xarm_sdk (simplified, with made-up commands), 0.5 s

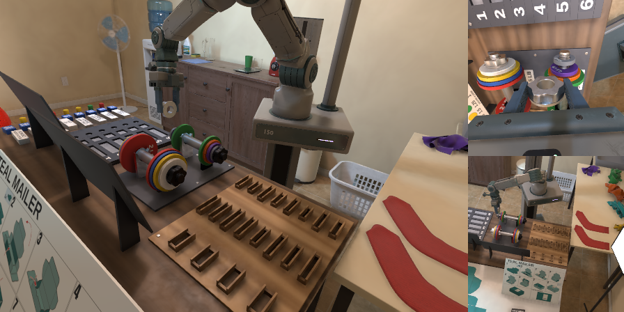R 247 -417 178, 21 9 -97, -88 44 -15, 57. Base. Camera 1057 -20 471, -87 -16 -47, -22 97 7
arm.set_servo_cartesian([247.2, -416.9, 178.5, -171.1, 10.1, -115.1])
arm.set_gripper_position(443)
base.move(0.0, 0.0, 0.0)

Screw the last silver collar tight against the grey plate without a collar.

arm.set_servo_cartesian([198.9, -447.3, 90.2, -169.1, 9.2, -114.7])
arm.set_gripper_position(364)
